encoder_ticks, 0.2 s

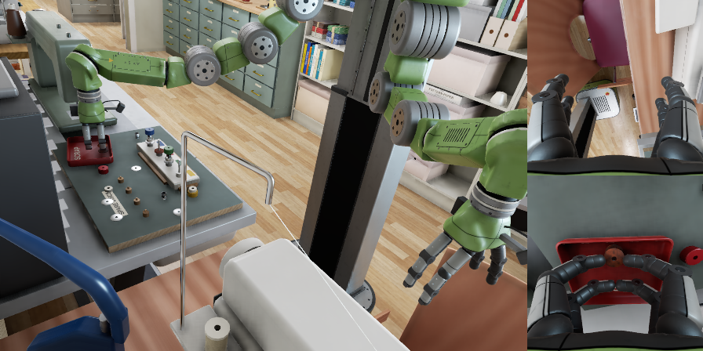R joints 23 39 14 43 140 118 43, 608 -417 40, 0 0 -100, 27 96 0, 21, tips 19 -19 131, 18 18 131, -18 8 126, -18 -8 126. L joints 53 -17 93 40 112 157 -136, 333 526 181, 0 0 -100, 96 -28 0, 126, tips 18 74 147, 18 -74 147, -18 -74 147, -18 74 147. Torso joints 671. Base. Camera 904 660 625, -58 -63 -52, -78 61 12
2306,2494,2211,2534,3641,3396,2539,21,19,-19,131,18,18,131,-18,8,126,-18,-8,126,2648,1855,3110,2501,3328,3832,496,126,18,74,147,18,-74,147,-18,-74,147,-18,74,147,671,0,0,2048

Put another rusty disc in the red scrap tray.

2306,2496,2196,2532,3654,3372,2552,7,19,-12,127,17,7,125,-18,7,126,-18,-8,126,2648,1854,3110,2501,3328,3832,496,126,18,74,147,18,-74,147,-18,-74,147,-18,74,147,671,0,0,2048
